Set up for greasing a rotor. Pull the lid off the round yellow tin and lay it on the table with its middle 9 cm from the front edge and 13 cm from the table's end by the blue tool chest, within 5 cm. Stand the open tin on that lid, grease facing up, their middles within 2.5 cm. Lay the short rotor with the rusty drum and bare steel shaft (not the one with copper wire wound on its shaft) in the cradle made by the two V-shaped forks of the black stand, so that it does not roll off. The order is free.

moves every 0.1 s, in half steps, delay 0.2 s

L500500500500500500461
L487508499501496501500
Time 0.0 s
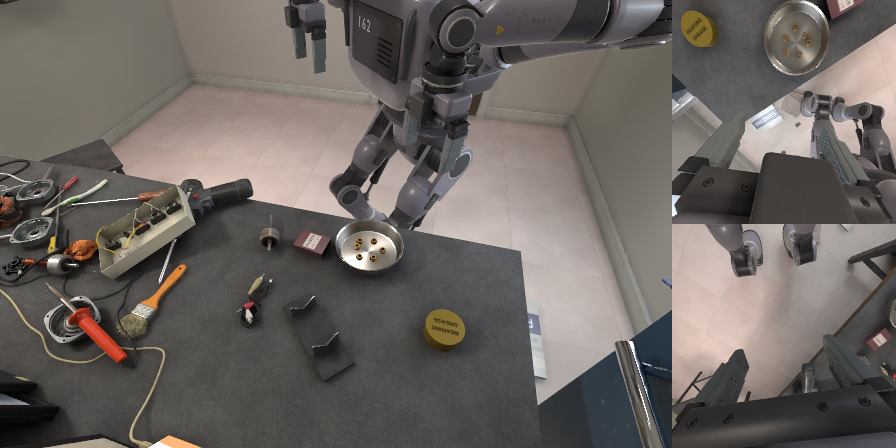C546 R483582464500600501549501413094e456531530 L542593382500600499451501587094e614538391

L467518499503488503500
L446530499503478506500
L428538498503470508500
L421542496504466510500
L418544496504466510500
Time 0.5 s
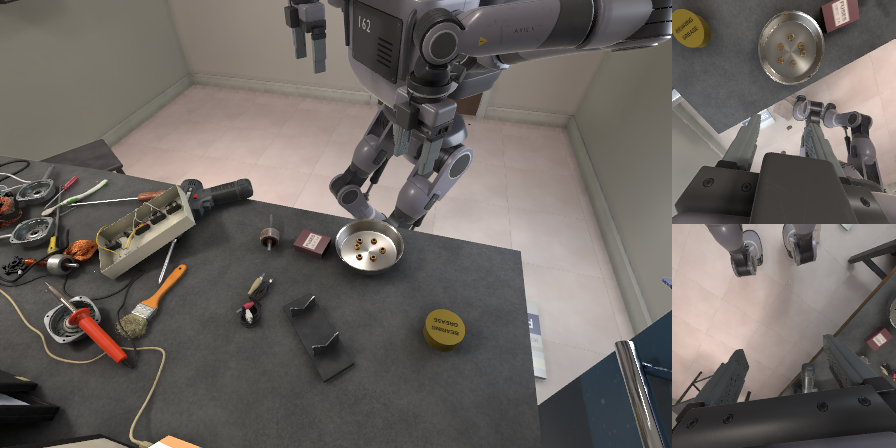C546 R483582464500600501549501413094e456531530 L532599382497600501439498579055e605536387

L419544498504466510500
L419544498504464510500
L418542496504464510500
L418542496506464511500
L418542496506464511500
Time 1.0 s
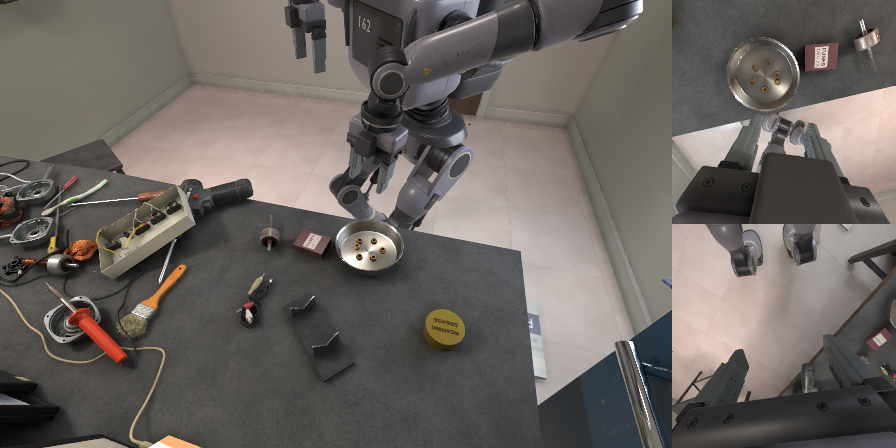C546 R483582464500600501549501413094e456531530 L511610381489599502418489557055e585531384

L419544495504464510500
L418542494503466511500
L418542494503466511500e426518499
L418542494504464510500e429528496
L419542495504464510500e429532499
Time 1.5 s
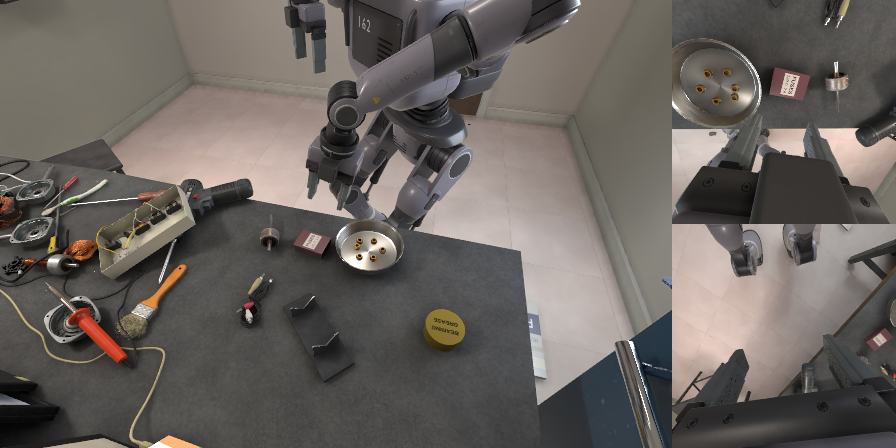C546 R483582464500600501549501413094e456531530 L492621380480598502407480531055e568531383

L419542495504466510500e434538500
L418542494504466510500e434540506
L426538493503470508500
L436532495502478507500e451534508
L459520497500486506500e472532501
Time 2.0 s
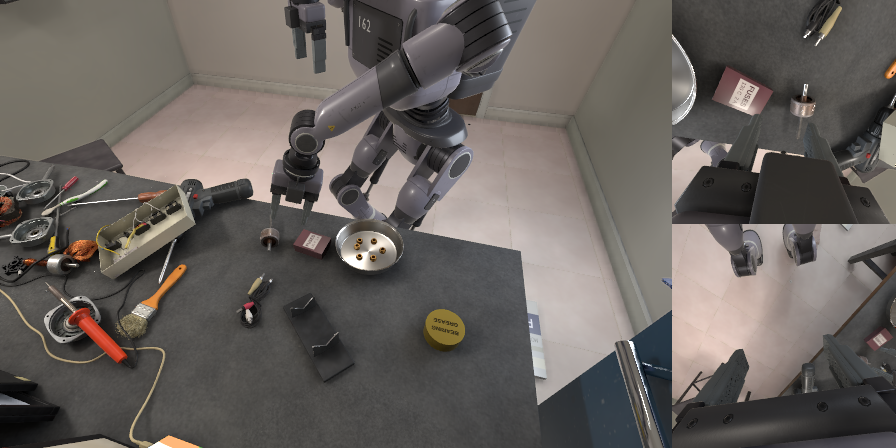C546 R483582464500600501549501413094e456531530 L469633379472596499404472498055e546542384

L483508498e490516499
L496500499e500502500
Le500498500
hold
hold
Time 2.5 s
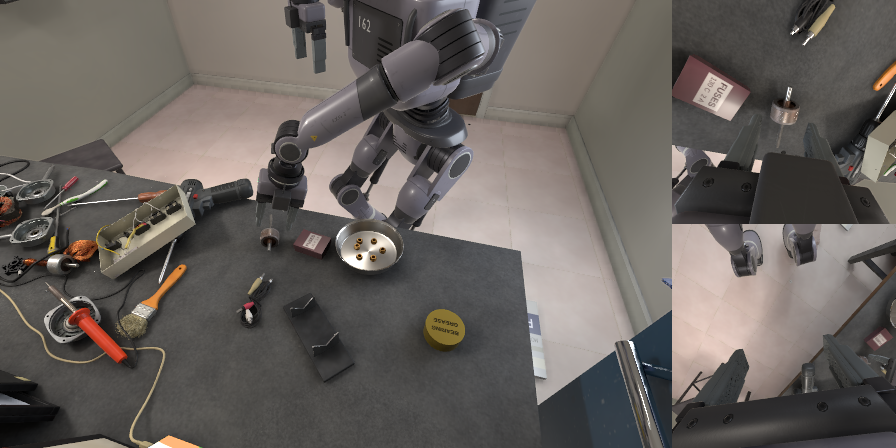C546 R483582464500600501549501413094e456531530 L463636379470595497405470492055e542546385

hold
R500502500 L500498500
R500508500e500508500 Le503504500
R500516500e500518500 Le506508500
R500522500e500524500 Le507512501
R500526500e501528501 Le510514501
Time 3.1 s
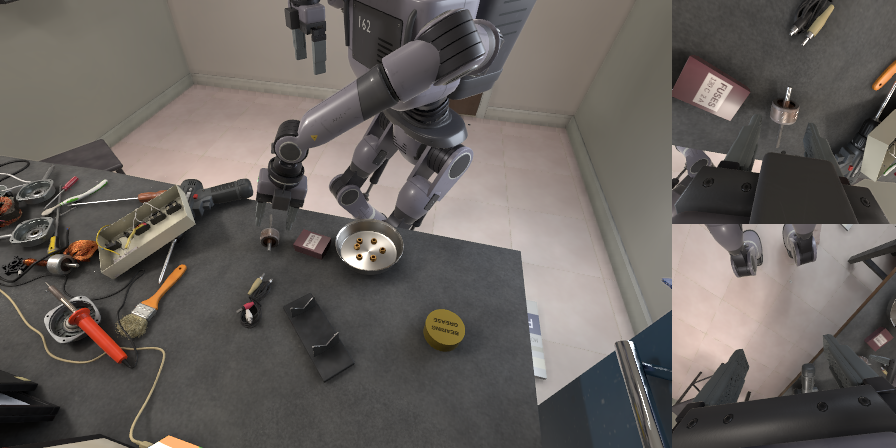C546 R483584464500600501549501413094e456531530 L464636379470595497405470493055e542546385

R500532500e501534501 Le511518503
R500538500e500538500 Le511520503
R500540500e500540500 Le511522503
R500540500e500542500 Le511524503
R500540500e500542500 Le511524503
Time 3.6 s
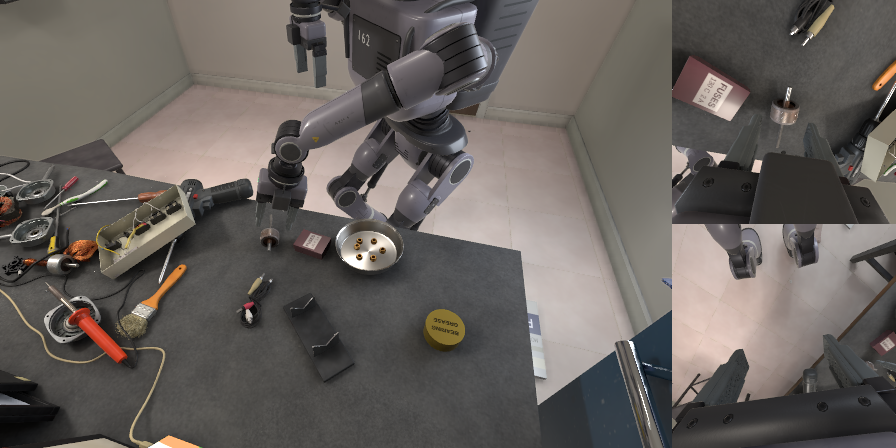C546 R483593464500600501549501413094e456542530 L463635379470595497405469492055e545552385

R500538500e500538500 Le509522503
R500534500e500534500 L500500500e509522503
R500530500e500528500 Le506518503
R500522500e500522500 Le504514501
R500516500e500516500 Le501510501
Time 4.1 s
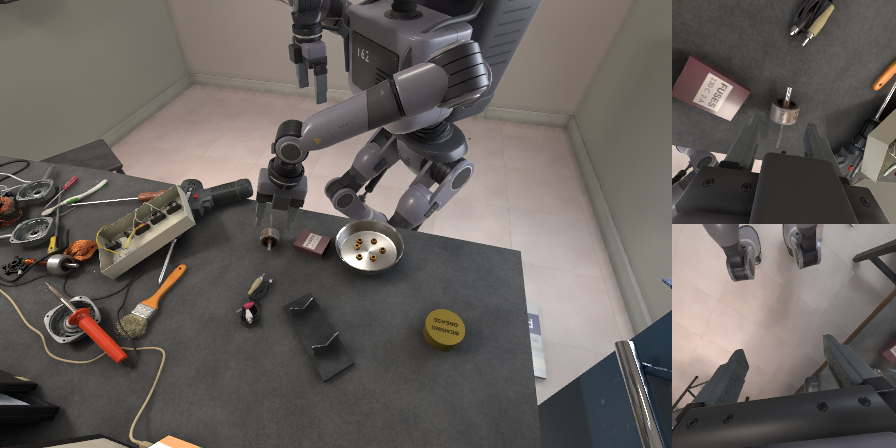C546 R483602464500600501549501413094e456550530 L464635379470595497405470492055e547557386

L500502500
hold
hold
hold
hold
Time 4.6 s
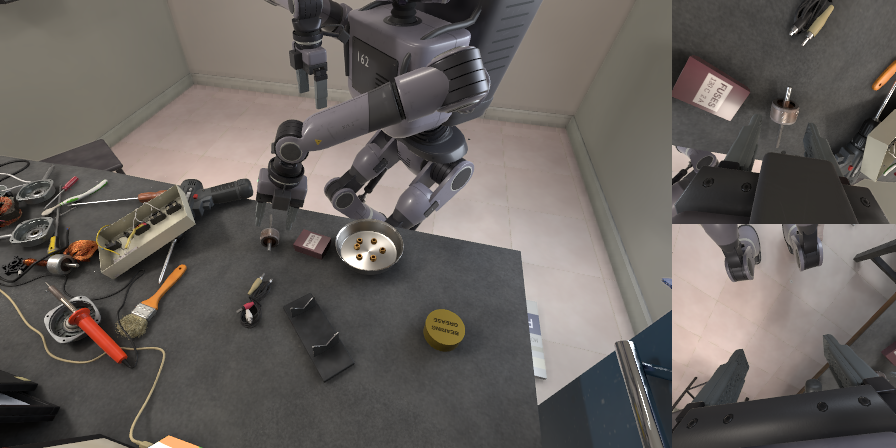C546 R483604464500600501549501413094e456553530 L464635379470595497405470492055e548559386

L493520499500500503500
L486540498497500506500
L482554496
L483552498
L489538497
L493520499500500503460
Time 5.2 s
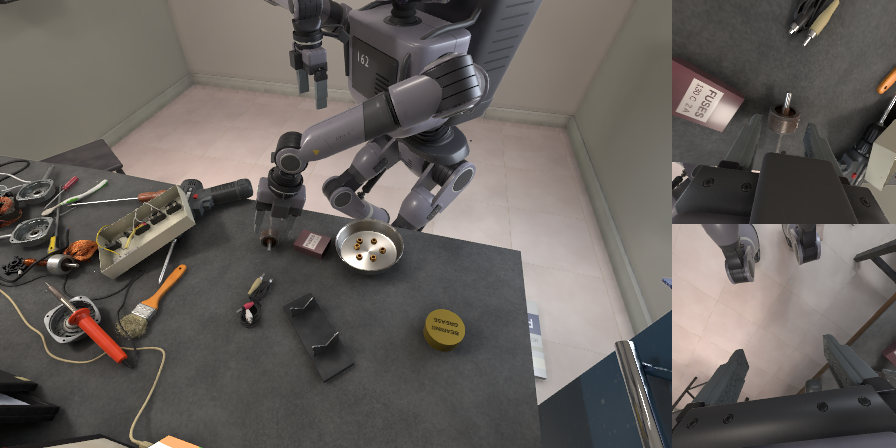C546 R483605464500600501549501413094e456553530 L461644379468595496406467493055e544564386

L497508500499500501460
L500504500500500500460
L500502500
L500500500500500500460
L500500500500500500490
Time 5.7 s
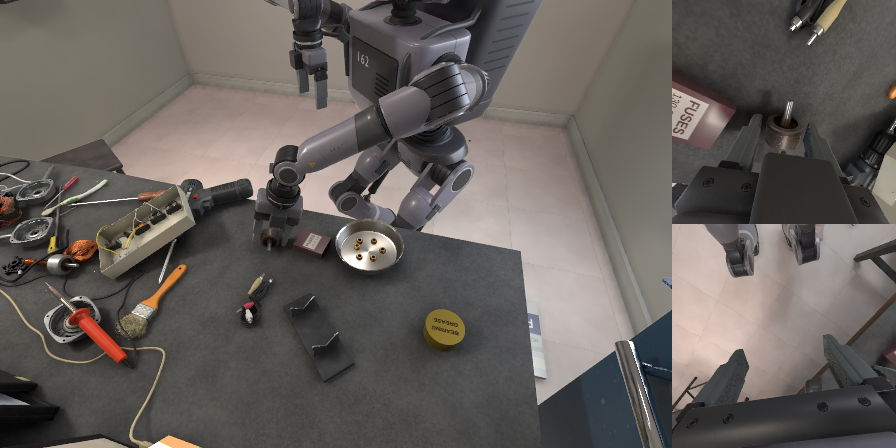C546 R483605464500600501549501413094e456553530 L459648379467594496406467493043e542565386

L500500500500500500490
L500500500500500500490
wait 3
L500480497
L504456493
L508426480499498501500
L518416467500494500500
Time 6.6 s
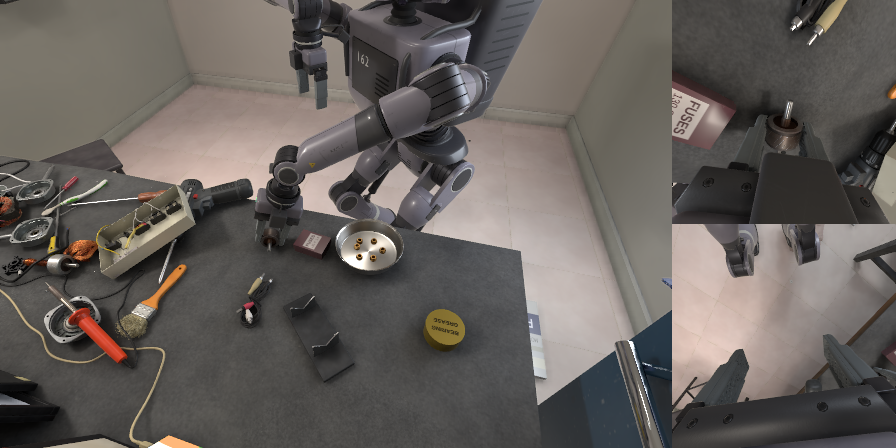C546 R483605463500600501549501413094e456553530 L459646378467594496406467493043e544564386

L531434441500488500500
L542464421497482500500
L550490407496478499500
L550500404496478499500
L550504404496478499500
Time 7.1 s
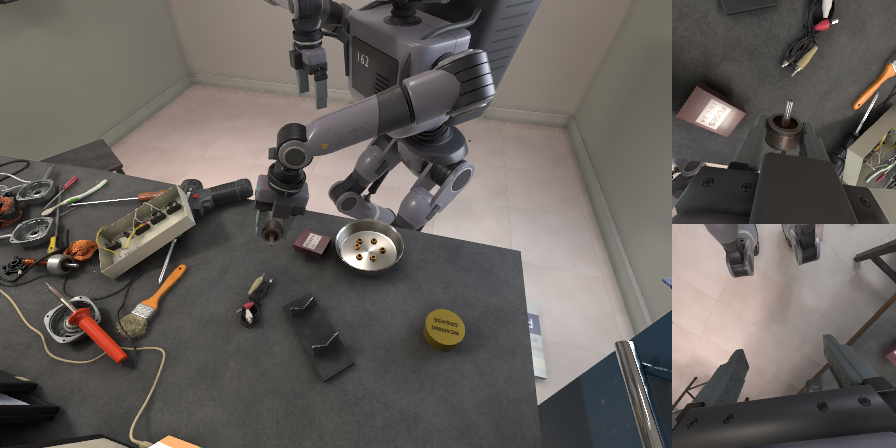C546 R483605463500600501549501413094e456553530 L467631364468594491407467484043e553560383

L551504405496478499500
L551504405497478500500
L551504405497478500500
L550506407496478499500
L547504410496480499500
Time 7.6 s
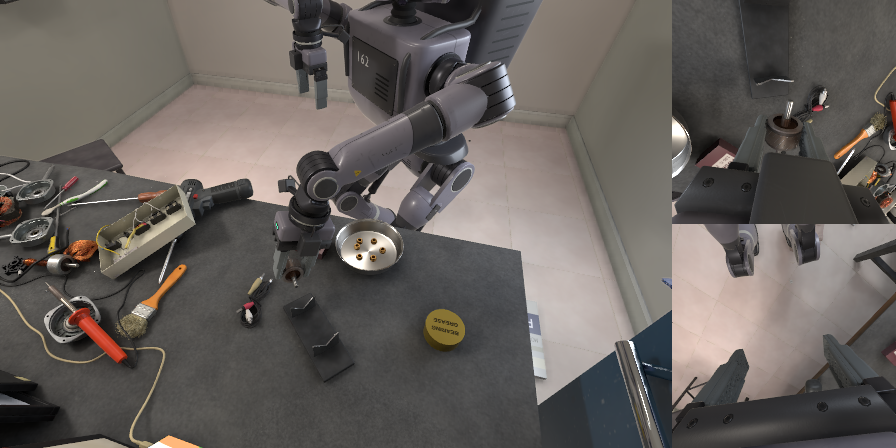C546 R483605464500600501549501413094e456553530 L480632339471594483412467466043e559565380

L541502425499484499500
L528500447499488499500
L515498473
hold
hold
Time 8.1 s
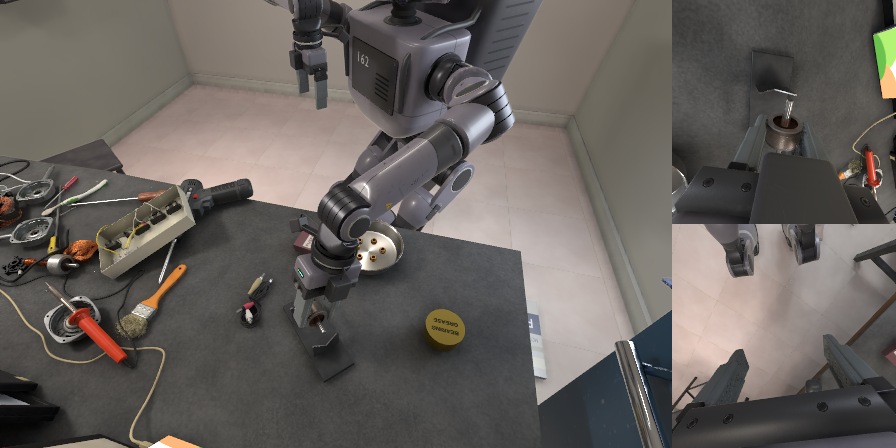C546 R483605463500600501549501413094e456553530 L490633319476594477417467454043e558570378

hold
L500520500499498501500
L501542501
L504554501
L503548503
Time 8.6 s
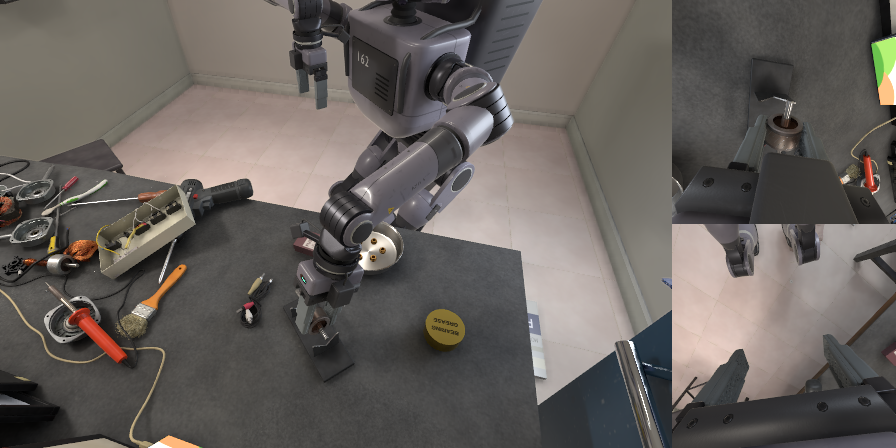C546 R483605464500600501549501413094e456553530 L491638319475594476418467454043e558571378

L500532503
L500518503
hold
hold
hold
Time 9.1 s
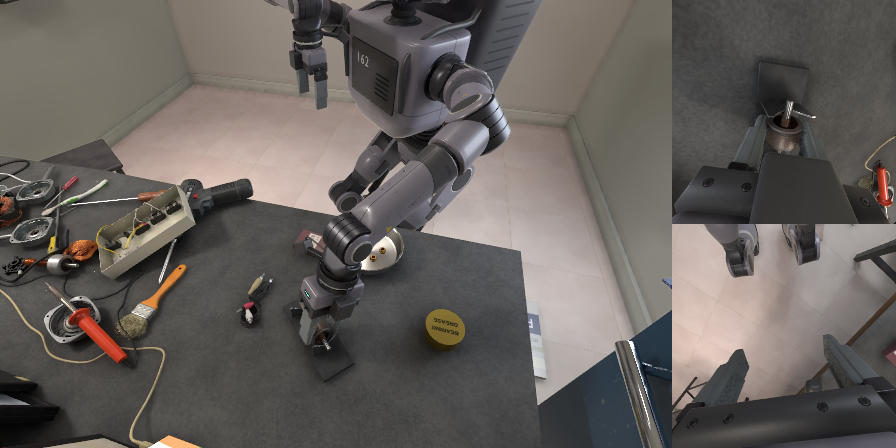C546 R483605464500600501549501413094e456553530 L491646320475594476418466454043e558574377

L501500499501500501510
hold
hold
hold
R501502499 L501498501
R507506487498504493500 L506478506
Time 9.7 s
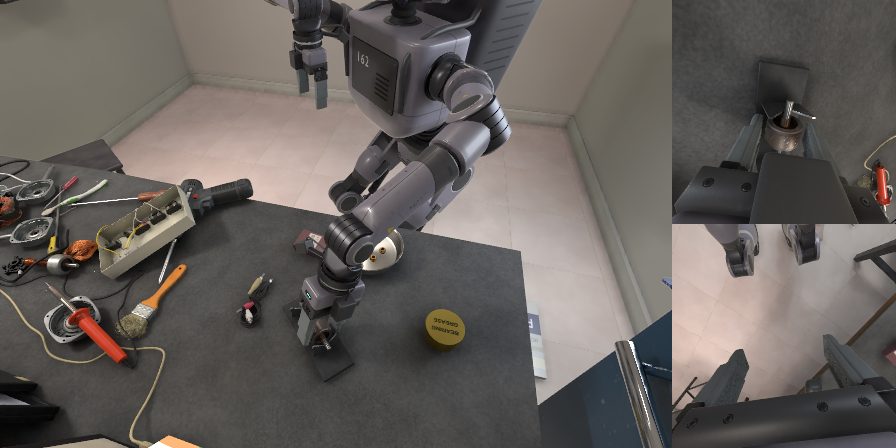C546 R483605464500600501549501413094e456553530 L491646319475594476418466454053e558574377

R515510476497510486500 L513454512
R519510468494516480500 L526438516500504497500
R520512467494520475500 L540438516501510496535
R519512466492520470500 L560458513504520490500
R520512464491520469500 L575480505505528486500
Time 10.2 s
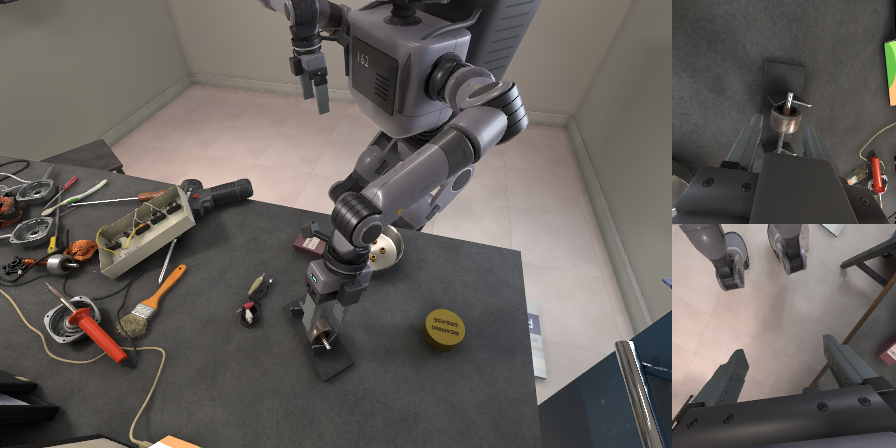C546 R487607457513599496539491408094e455558527 L496634322475594477416467456053e567568377

R520510464491522472500 L584496502507532484500
R520510464492522470500 L585502501507534484500
R519508466492522470500 L585504501507534484500
R517510464492522470500 L586504499507534484500
R519508466492522470500 L589502499507534484500
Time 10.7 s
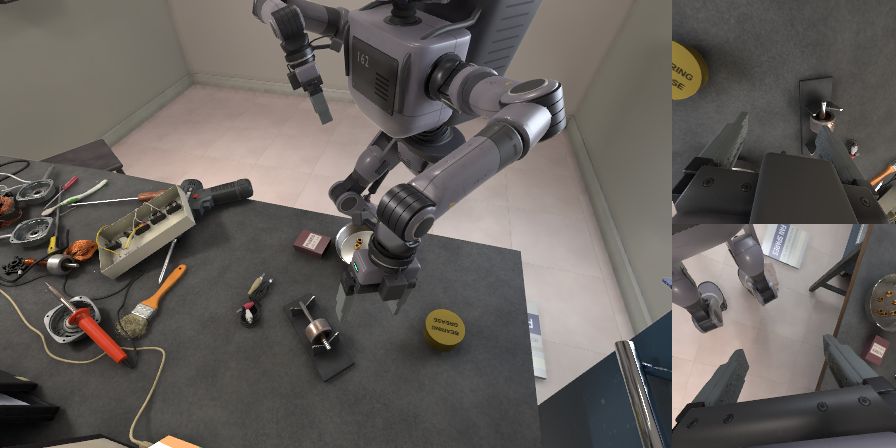C546 R492610448537591484516477404094e451567526 L518632323483598488404481481088e581569376

R519508463491522472500 L588504501507534484500
R517508464489522471500 L586504499505534483500
R517510464491520472500e492532500 L585504498504532484500
R516510466494516478500 L576502498504526487500
R515508470495510485500 L562502498504518490500
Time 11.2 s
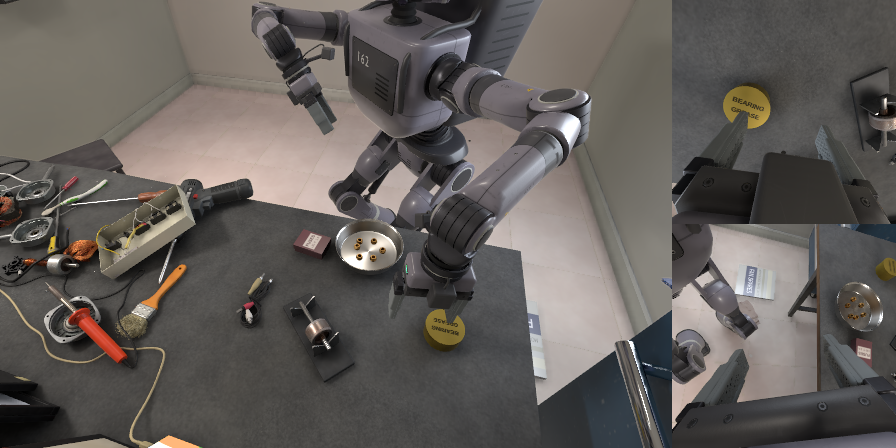C546 R497612438555577468490468406094e449576526 L541633322495600497401496510088e592573377

R509506481497506492500 L534502499503510494500
L511500500
hold
hold
L500522500
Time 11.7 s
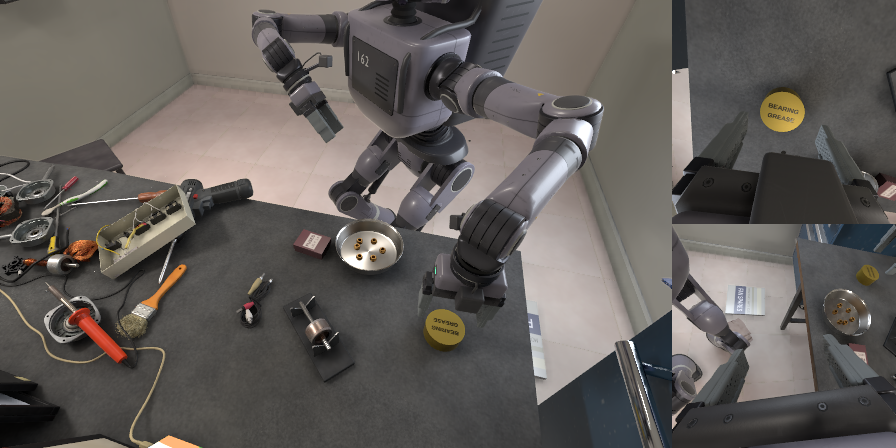C546 R499614434558572463482467407094e449579524 L549633322500600499402500519088e596575378

L501544501500500497500
L503558503
L501552501
L500536500
L500518500500498500460
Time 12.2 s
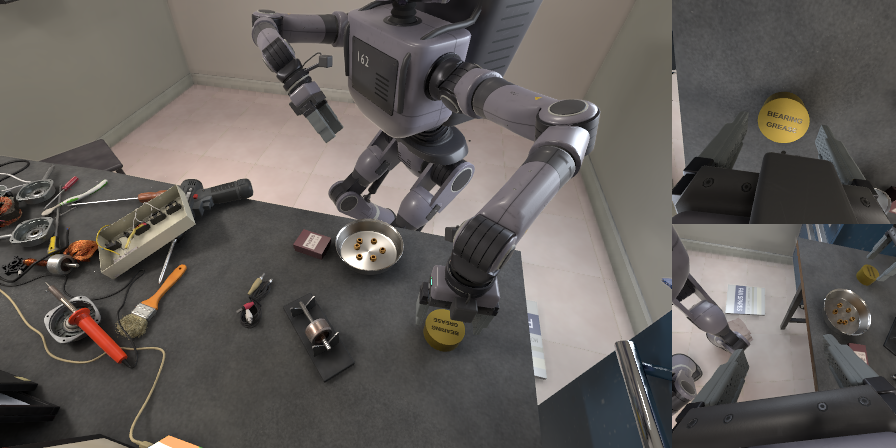C546 R499614434558572463482467407094e449579525 L550643322501600499402501519088e596578377

L500506500500498500460
L500502500500500500460
hold
hold
L500500500500500500460
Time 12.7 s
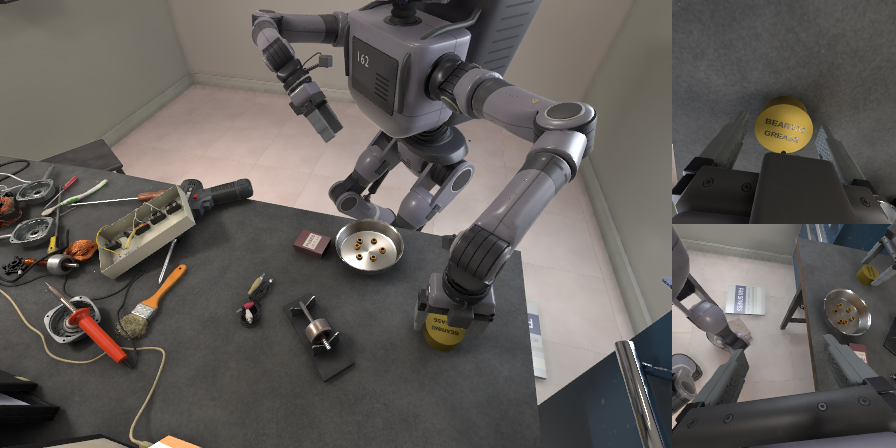C546 R499614434558572463482467407094e449579525 L550646322501600499402501519070e595578377

L500500500500500500490
L500500500500500500490
L500500500500500500490
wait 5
R505504486498504493492 L499478504
R513508471497510486500 L495452509500502500500
R517508464494516478500 L488426519500508500500
R516508463491520472500 L484412532500514500500
R515508461491522469500 L474420553500522500500
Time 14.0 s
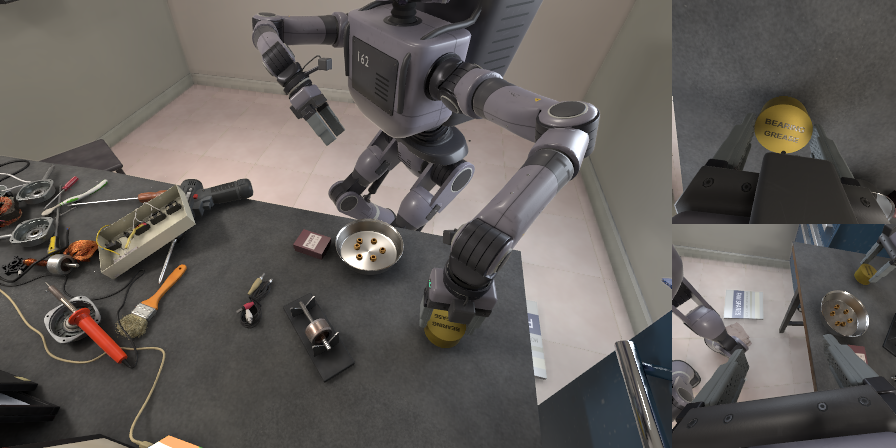C546 R501615430561568459476467409086e449583523 L549640324501600499402501520070e597576378

R516508460492524468500 L464438573500530500500
R516506460492524468500 L457462586500536500500
R515506461491522469500 L454476592500536500500
R513506463491522469500 L453484596501536499500
R513508463491522469500 L452486597503534500500
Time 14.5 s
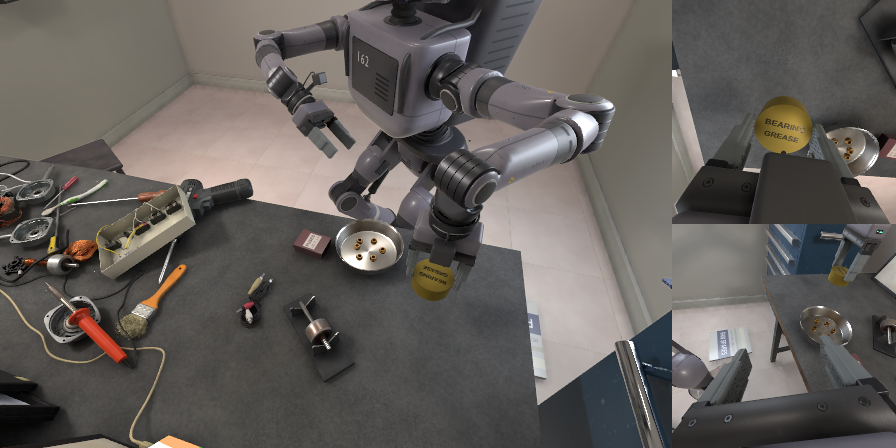C546 R505617420567545441449471419086e449595522 L541624341501600498410501543070e602575379

R513508463491524469500 L452486597501534501500
R512508462491524469500 L452486597501536501500
R512508462492522470500 L452484597501536501500
R509508462492522470500 L453486596503536500500
R510506463491522469500 L451486595503534500500
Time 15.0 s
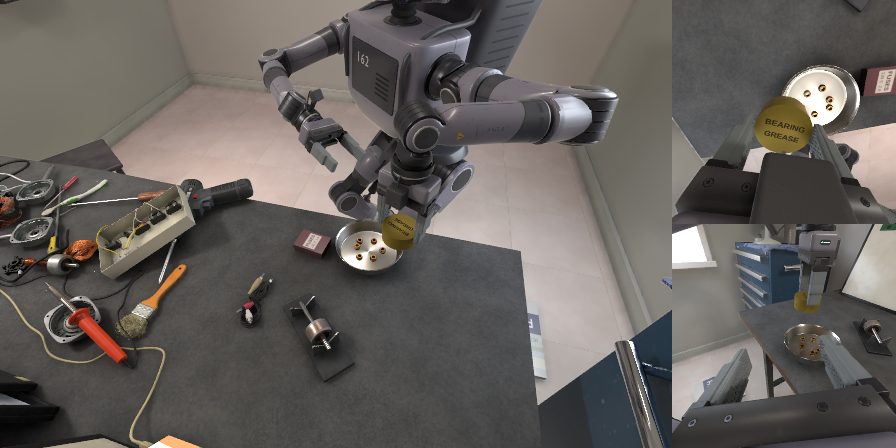C546 R508618411563524426429481433086e451606521 L529620363500600498426502567070e600570380

R509508464491522469500 L453486593501534501500e455456507
R509510464494518475500 L461488579500526500500e459466505
R511510469497514483500 L470494557503518500500e466472507
R507506481 L482498530503510500500e480484503
R503502494499502499500 L493498510
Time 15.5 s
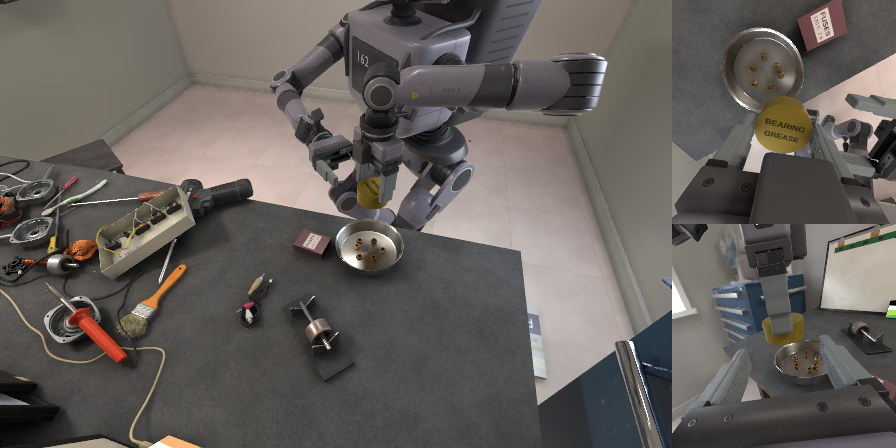C546 R511621400551501414414498449086e461622516 L517616388500600498449502586070e588557382

R499500499
R500502500500500500500
R504500496
R519500474
R537502452
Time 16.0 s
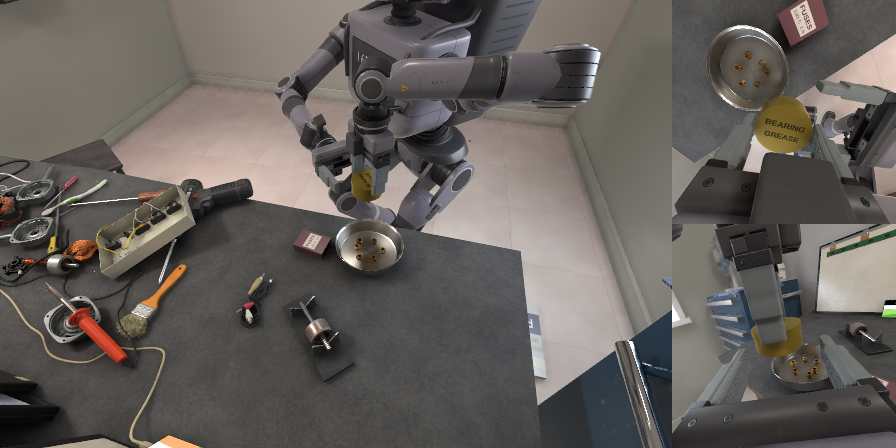C546 R511621398549500413413500451086e462623515 L516616391500600499452501588070e587557382

R537504452 L500500500
R523502467501500501460
R509500484501500501460
R506500494500500500460
hold
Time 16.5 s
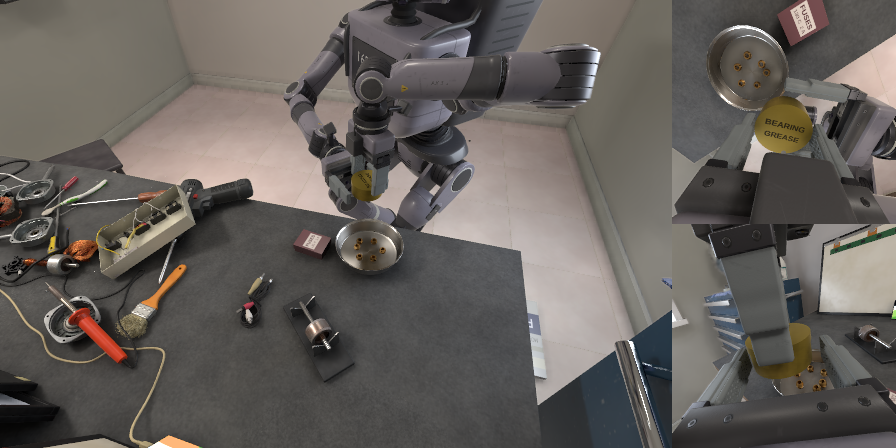C546 R518622389549500413413499451086e471623506 L516616391500600499452501588070e587557382

hold
hold
hold
R500500500500500500460
R497500500500500500490
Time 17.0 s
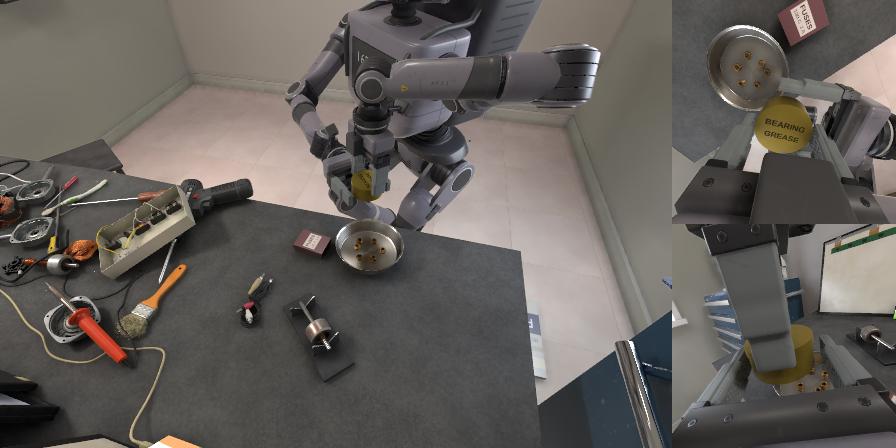C546 R519622389549500413413499451067e471624506 L516616391500600499452501588070e587557382

R497500500500500500490
R499500499500500500490
L501500501
hold
L501492501
L501482501
R497502500 L500466503
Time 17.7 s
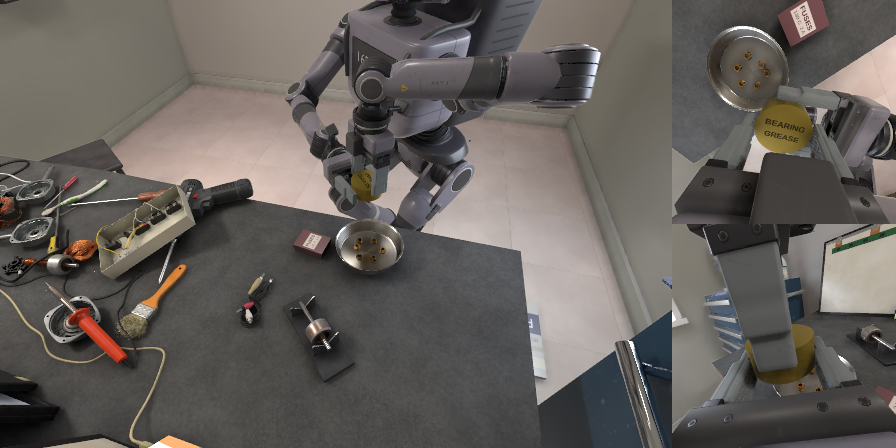C546 R519622389549500413413499451067e471624506 L516616391500600498452501588070e587557382

L500452500
L500456500
L500478500
hold
hold
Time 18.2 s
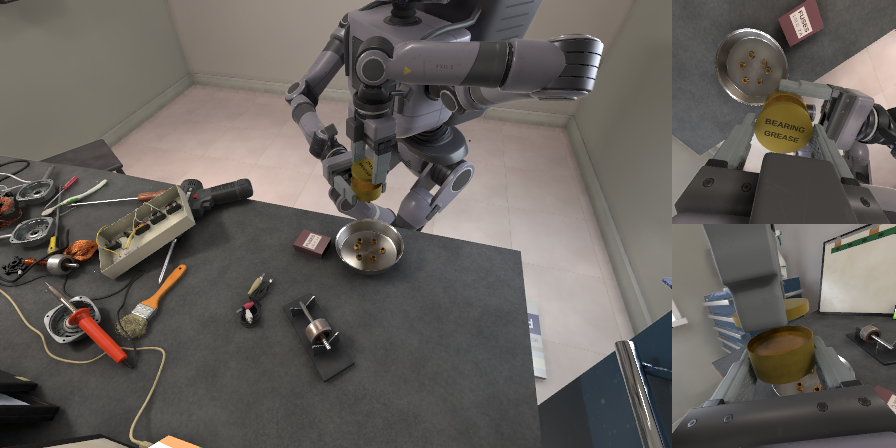C546 R518622389549500413413499451067e471624506 L516607391500600499452501588070e588554384

hold
hold
L518508487
L542516473
L567524459
L582528448
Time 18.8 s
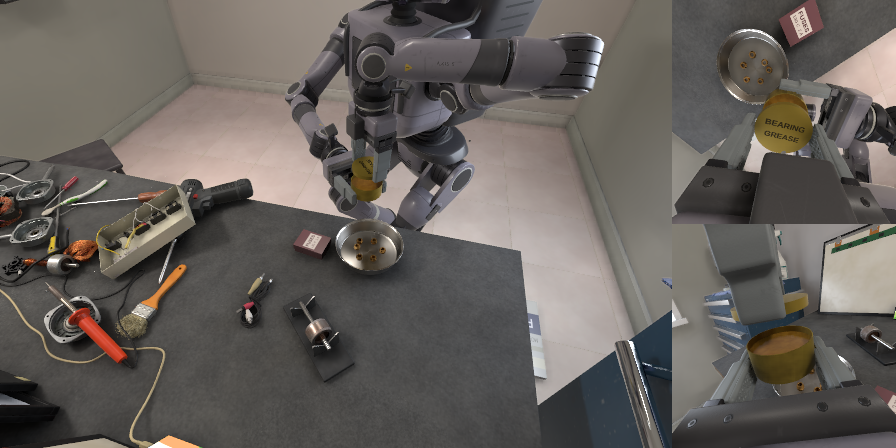C546 R518622389549500413413499451067e471624506 L518608389500600499452501588070e592557383

L589534444499500501500
L586534444
L564526459
L540518475
L529510481e510540504
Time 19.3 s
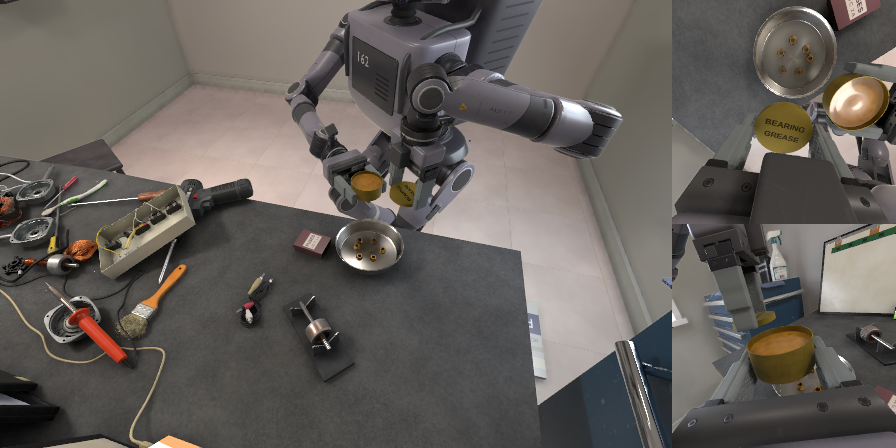C546 R518622389549500413413499451067e471624506 L539616376498600499452500588070e608588380

L529510481e517524508
L531512482e524514512
L529510481e522510512
L542516473e529518519
L564530459e545530531
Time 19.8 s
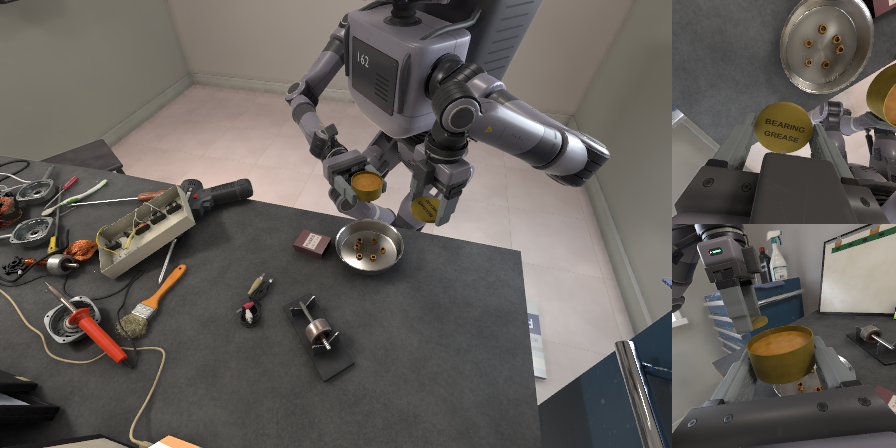C546 R518622389549500413413499451067e471624506 L546619371499600499452501588070e611595382

L575548453
L571568454
R500498500 L551586466
L532600481
L517594491
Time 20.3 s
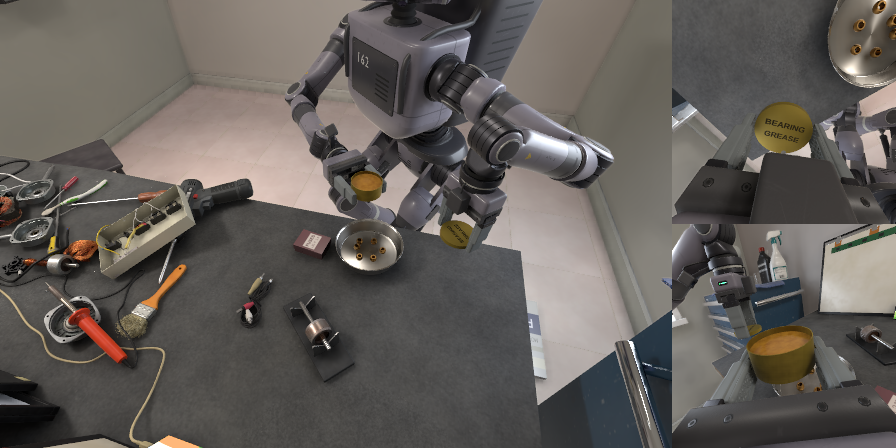C546 R518622389549500413413499451067e471624506 L563631360499600499452500588070e623606392

L507576496
L501552499
L500532500
L500516500
L500504500499498501500
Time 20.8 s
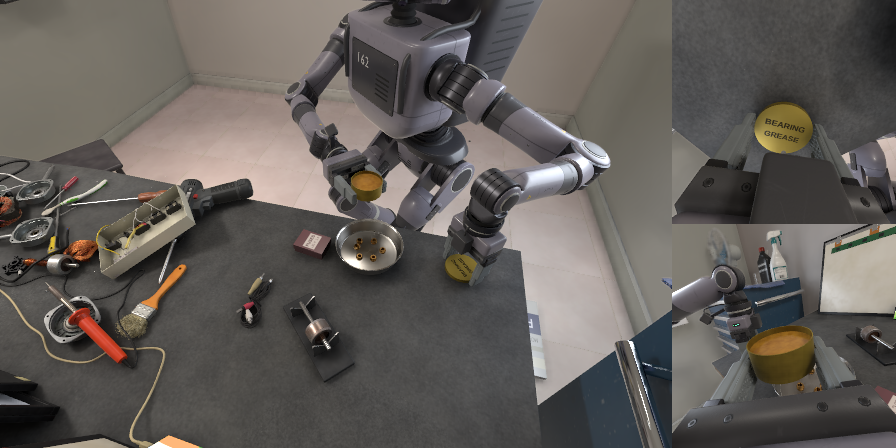C546 R518622389549500413413499451067e471624506 L567651358500600499452501588070e627610397

hold
hold
L500502500500500500514
hold
hold
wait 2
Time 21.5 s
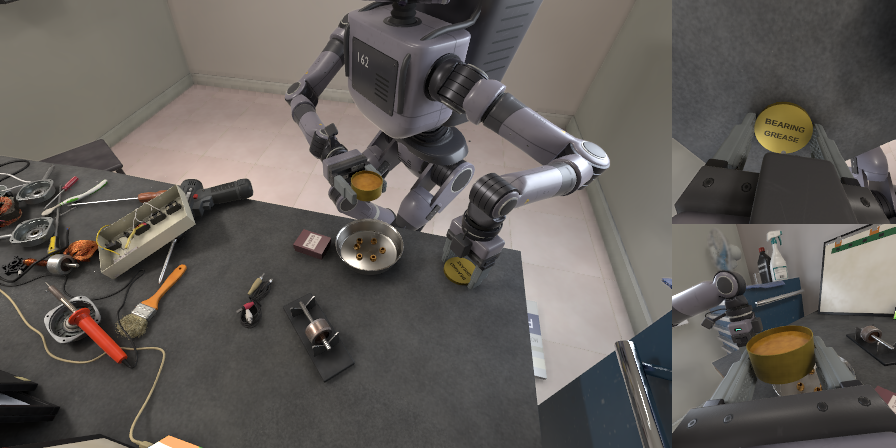C546 R518622389549500413413499451067e471624506 L567652358500600499452501588070e627610397

hold
L500498500
L500478500
L497452500
L496424502
L492406506
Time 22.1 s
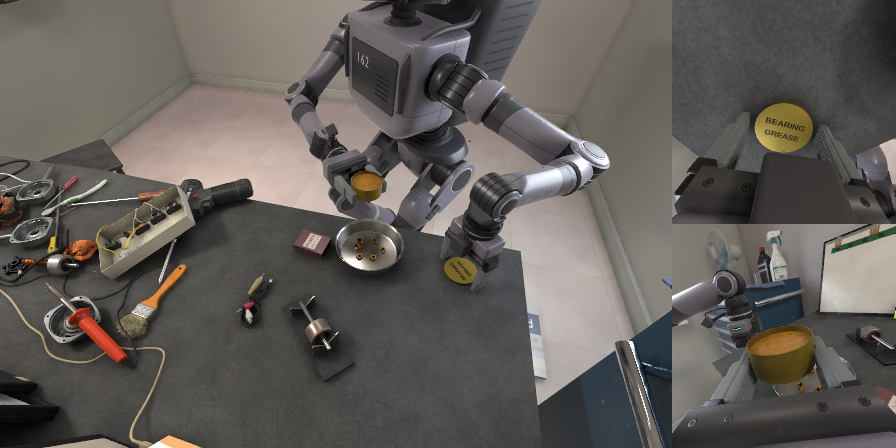C546 R518622389549500413413499451067e471624506 L567651358500600499452501587084e627610397

L479400513
L464406524501502499500e468450461
L443426537e468440461
L426444549
L416456553501500499500
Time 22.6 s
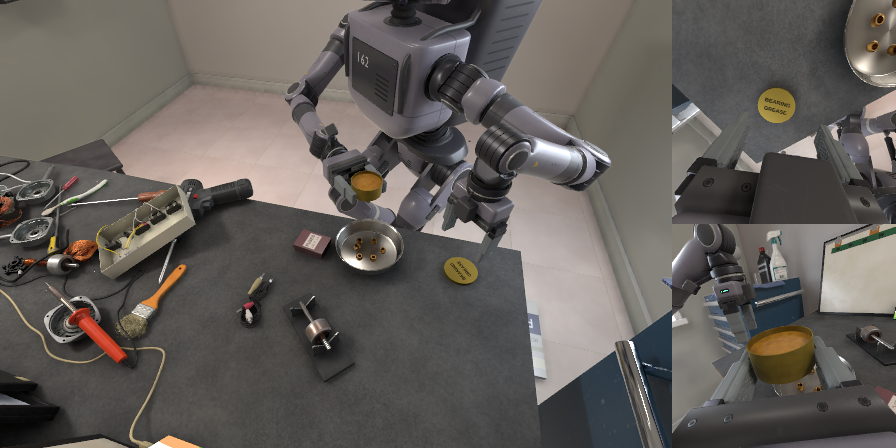C546 R518622389549500413413499451067e471624506 L561625362500600499452501588084e620600388

L415458555
L415462555
L415460555
L415460552501500499500e429422479
L415462552
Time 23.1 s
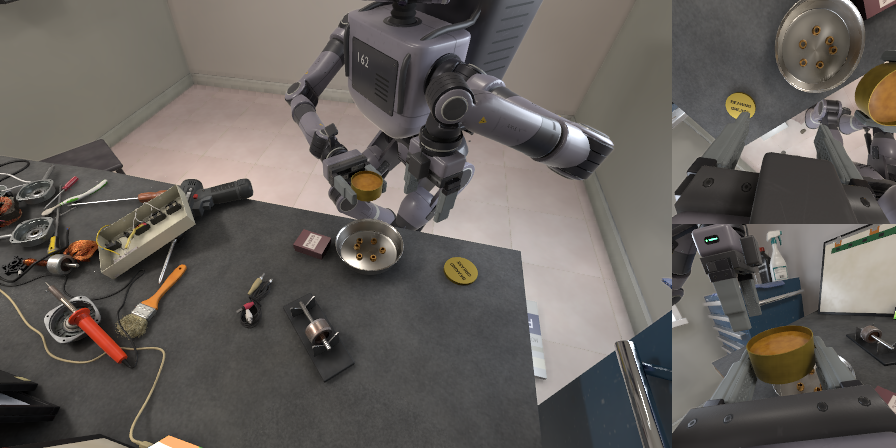C546 R518622389549500413413499451067e471624506 L539614376500600499452501588084e603585379

L416476553
L421498552e434438500
L446532534
L474556516
L493554504
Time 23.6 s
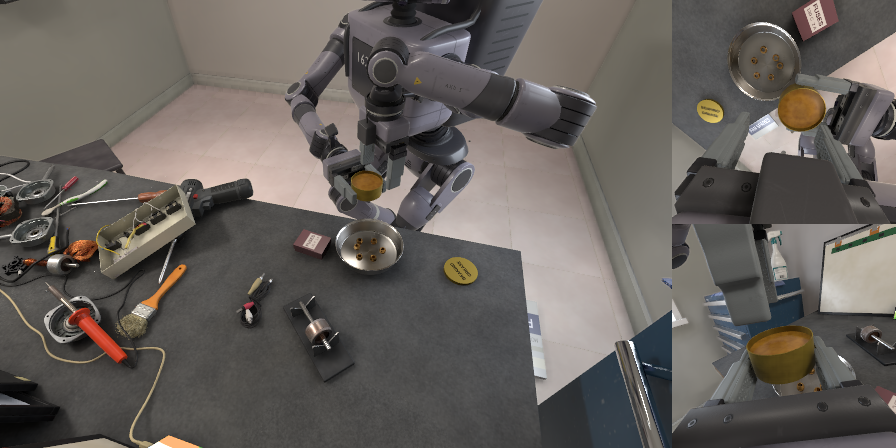C546 R518622389549500413413499451067e471624506 L518608390501600499452502588084e586568377

L497534500501500501460
L499514499501500501460
L501506499500500500460
L503502500500500500500
hold
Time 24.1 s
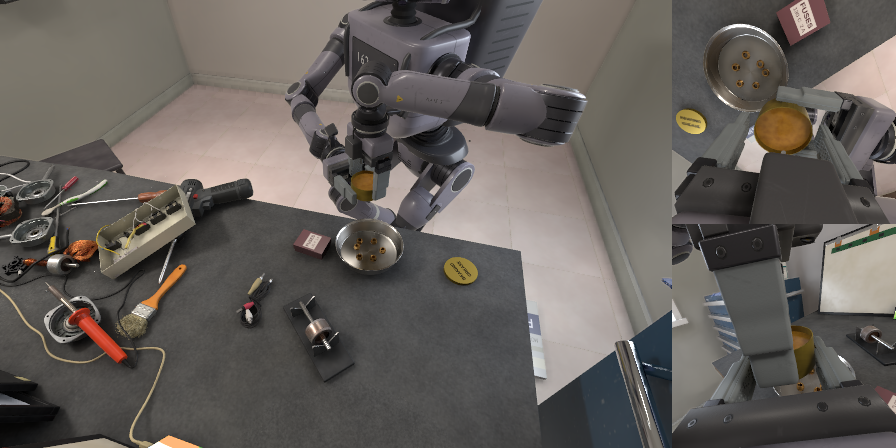C546 R518622389549500413413499451067e471624506 L516618391501600499452501588084e586570377

L500500500500500500460
L500500500500500500490
L500500500500500500490
L500500500500500500490
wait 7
R500500500500500500517
hold
hold
hold
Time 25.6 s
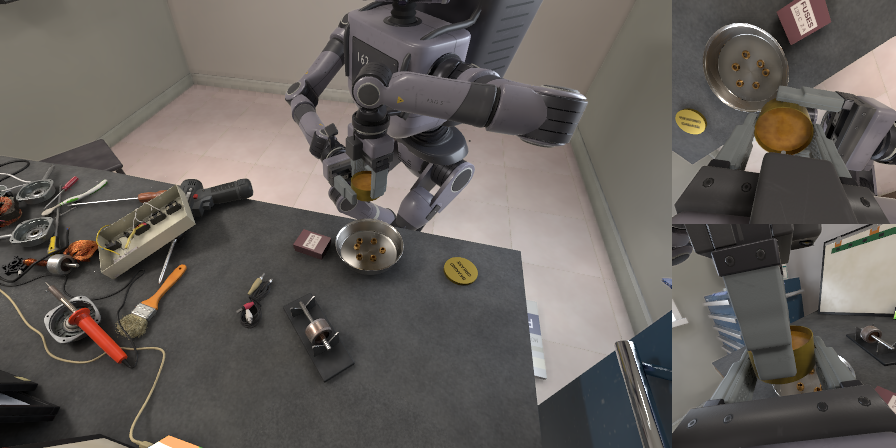C546 R518622389549500413413499451067e471624506 L516618391501600499452501588067e586570377

hold
hold
R497500509 L505500491
R489500523 L515500473
R476500540 L534502455
R465500557 L555506442
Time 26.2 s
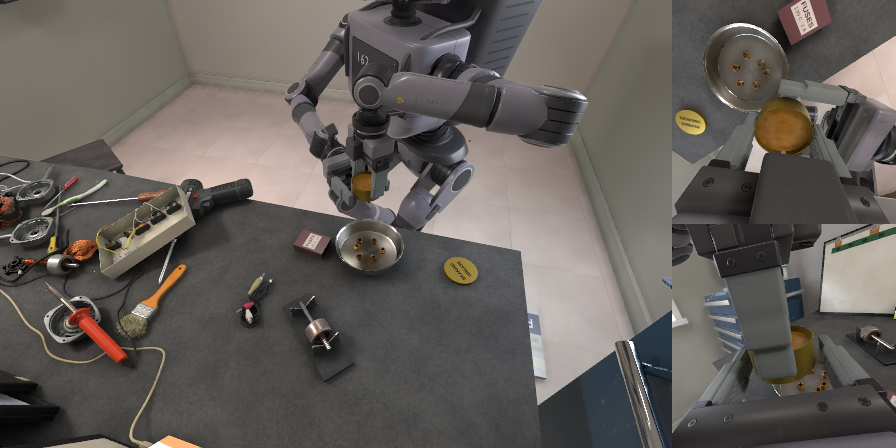C546 R518622390549500413413499451084e469624508 L517618390501600499452501588067e588571377

R465498560 L571512440499500501500
R472500550 L582518446
R484500532 L588522451
R493500513 L591524457
L589524458
